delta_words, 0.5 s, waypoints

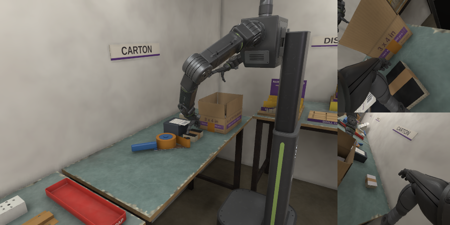R 358 283 1666, -32 94 -8, -92 -33 -22, 81, tips 13 -31 89, 18 110 90, 4 111 91, -11 111 88, -26 105 70. L 122 485 1168, -13 99 6, -58 -3 -81, 81, tips 12 22 96, 18 -100 97, 4 -102 98, -10 -101 95, -24 -98 78. Base. Camera 531, -1 30 95, 100 4 0

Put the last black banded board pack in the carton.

R right 0 tipaway 0t500500500i500500500m500500500l500501500 L left 1 down 22 tipaway 0t501501500i500500500r500499499l500499500
